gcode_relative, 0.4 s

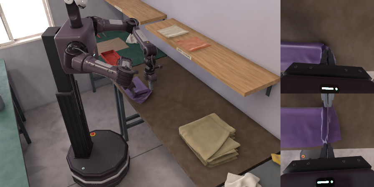R 352 8 63, 27 11 -96, 56 -83 6, 2. L 475 75 61, 0 -8 -100, 49 -87 7, 2. Base. Camera 561 -1494 1176, -8 80 -59, 100 6 -7

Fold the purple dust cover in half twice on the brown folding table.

T1 G91 G1 X-5.7 Y11.3 Z15.3 A-1.6 B0.0 C-0.7 S4.7
T2 G91 G1 X-6.3 Y13.1 Z15.5 A-1.8 B-0.4 C-0.3 S0.0
